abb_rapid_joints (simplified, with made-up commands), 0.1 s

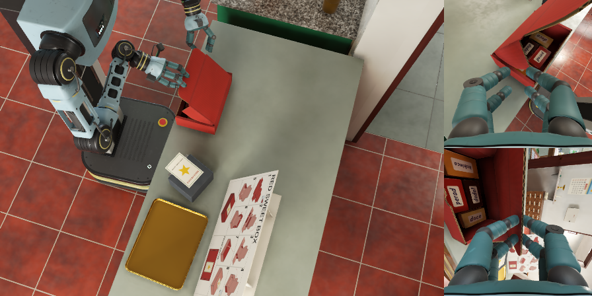R joints 16 24 -89 120 -47 -96 85, 344 -20 218, 89 -3 -45, 45 -1 89, 0, tips 19 -5 129, 19 9 131, -19 8 131, -19 -6 131. L joints 26 73 -77 119 49 -14 87, 367 164 137, 39 -59 -70, -84 -55 0, 23, tips 19 20 131, 19 -20 131, -19 -19 131, -19 19 131. Torso joints 885. Base. Camera 657 -760 1685, -8 34 -94, 97 23 0
T_ROB_R: MoveAbsJ [16.4,23.5,-89.2,120.3,-47.0,-95.7,85.1], v10, fine, tool0;
T_ROB_R: g_MoveTo 0.0;
T_ROB_R: Set_thumb [18.8,-4.6,129.4];
T_ROB_R: Set_index [18.6,9.2,130.7];
T_ROB_R: Set_middle [-18.6,8.1,131.2];
T_ROB_R: Set_ring [-18.6,-5.7,130.8];
T_ROB_L: MoveAbsJ [26.4,72.8,-77.0,118.6,49.4,-13.6,87.4], v10, fine, tool0;
T_ROB_L: g_MoveTo 23.3;
T_ROB_L: Set_thumb [18.9,19.7,130.8];
T_ROB_L: Set_index [18.6,-19.8,130.9];
T_ROB_L: Set_middle [-18.6,-18.6,131.0];
T_ROB_L: Set_ring [-18.6,19.3,130.9];
Set_torso [885.3];
Set_base [0.0,0.0,0.0];

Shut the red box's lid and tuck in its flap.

T_ROB_R: MoveAbsJ [16.3,23.7,-89.3,120.3,-47.1,-95.7,85.2], v10, fine, tool0;
T_ROB_R: Set_thumb [18.8,15.6,116.3];
T_ROB_R: Set_index [18.6,-25.9,106.0];
T_ROB_R: Set_middle [-18.6,-28.0,104.4];
T_ROB_R: Set_ring [-18.6,28.9,104.2];
T_ROB_L: MoveAbsJ [35.1,71.7,-75.4,117.9,58.0,-28.8,88.8], v400, fine, tool0;
T_ROB_L: g_MoveTo 16.4;
T_ROB_L: Set_thumb [18.9,15.7,130.8];
T_ROB_L: Set_index [18.6,-14.8,130.9];
T_ROB_L: Set_middle [-18.6,-13.6,131.0];
T_ROB_L: Set_ring [-18.6,14.3,130.9];
Set_base [0.0,0.1,0.0];
